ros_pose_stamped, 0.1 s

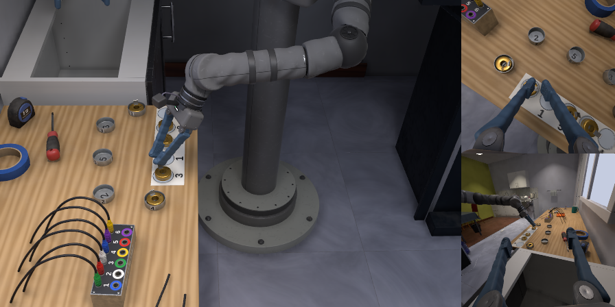R 471 -379 224, 55 83 -7, 84 -54 10, 124. L 718 86 53, 46 -25 -85, -48 -88 0, 13. Camera 1475 759 983, -63 -39 -67, -55 83 4
right_pose: {position: {x: 0.4706, y: -0.3789, z: 0.2236}, orientation: {x: -0.625, y: -0.379, z: -0.616, w: 0.293}}
right_gripper: {position: 0.1240}
left_pose: {position: {x: 0.7175, y: 0.0859, z: 0.0526}, orientation: {x: 0.932, y: -0.239, z: 0.264, w: 0.068}}
left_gripper: {position: 0.0130}

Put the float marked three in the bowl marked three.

right_pose: {position: {x: 0.4706, y: -0.3790, z: 0.2236}, orientation: {x: -0.625, y: -0.379, z: -0.616, w: 0.293}}
left_pose: {position: {x: 0.7180, y: 0.0857, z: 0.0382}, orientation: {x: 0.932, y: -0.239, z: 0.265, w: 0.068}}
